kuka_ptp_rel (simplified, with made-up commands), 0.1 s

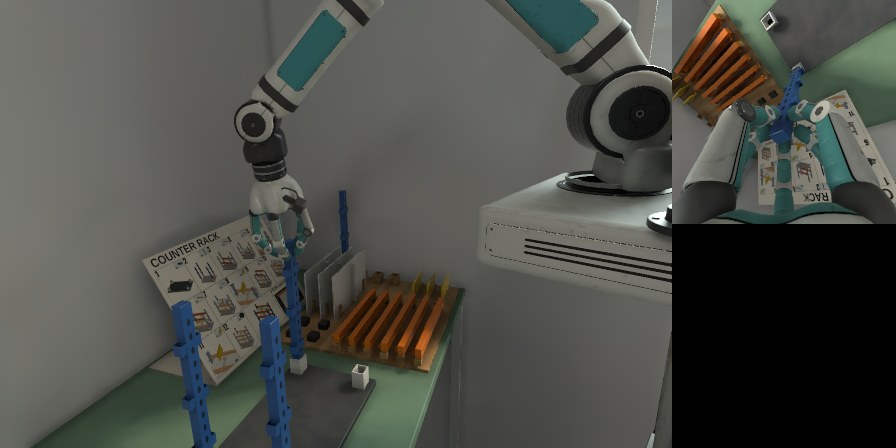R joints -31 35 100 -14 50 18, 545 235 1107, 5 -19 -98, 92 38 -3, 25, tips 0 -21 146, 20 -6 147, 12 17 145, -12 16 146, -21 -7 147. Torso joints 874. Base. Camera -92 719 1368, 69 -67 -26, -71 -71 -5

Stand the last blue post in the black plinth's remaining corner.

PTP_REL {A1 -0.01, A2 -0.08, A3 -0.01, A4 0.02, A5 0.09, A6 -0.02}
GRIP(35.5)
SET_index({index_x -0.9, index_y 0.8, index_z 0.8})
